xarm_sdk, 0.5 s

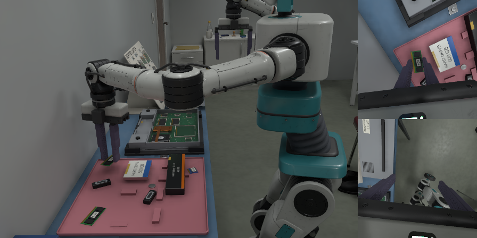R 299 -379 219, 0 0 -100, -96 -29 0, 128. L 527 360 49, 1 0 -100, -100 1 -1, 29. Base. Camera 19 1152 503, 32 -88 -35, -94 -32 -4
right.set_servo_cartesian([298.9, -378.6, 218.7, 179.9, 0.1, -73.3])
right.set_gripper_position(850)
left.set_servo_cartesian([527.2, 359.9, 49.3, -179.7, 0.0, -90.7])
left.set_gripper_position(194)
base.move(0.0, 0.0, 0.0)

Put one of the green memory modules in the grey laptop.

right.set_servo_cartesian([298.9, -378.6, 218.8, 180.0, 0.1, -73.3])
left.set_servo_cartesian([508.5, 262.7, 77.4, -180.2, 0.0, -86.5])
left.set_gripper_position(167)
